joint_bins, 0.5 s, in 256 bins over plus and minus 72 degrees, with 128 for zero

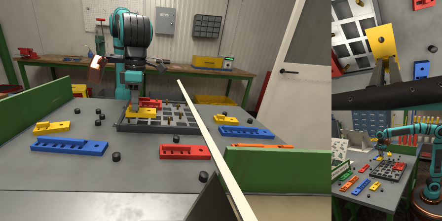R joints 5 0 100 0 80 105, 651 -52 103, 0 0 -100, 94 -34 0, 11. Camera 1130 -167 303, -83 40 -39, 40 91 7

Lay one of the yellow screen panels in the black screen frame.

118 114 144 128 126 141 1
